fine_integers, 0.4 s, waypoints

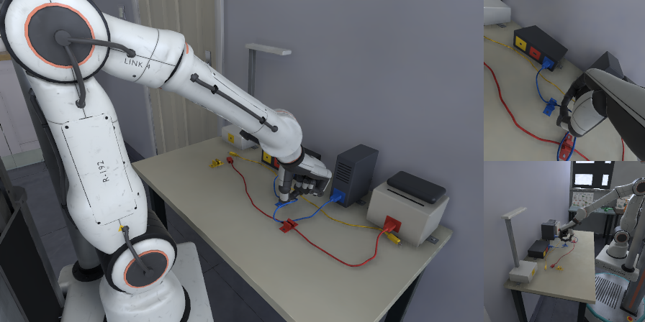R 466 188 26, -3 6 -100, 91 42 -1, 0, tips 25 56 154, 27 74 157, 9 64 90, -14 60 81, -31 59 73. Base. Camera 117 -435 530, 26 84 -48, 96 -29 2
46586,18758,2577,-16528,-25994,-483,0,2535,5586,15449,2717,7436,15715,930,6362,9029,-1399,6045,8071,-3065,5863,7312,0,0,0

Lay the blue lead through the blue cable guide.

46511,18428,1400,-16870,-26506,157,75,2529,6039,15255,2794,6933,15426,929,6291,9081,-1414,6066,8058,-3027,5886,7231,-24,-43,0
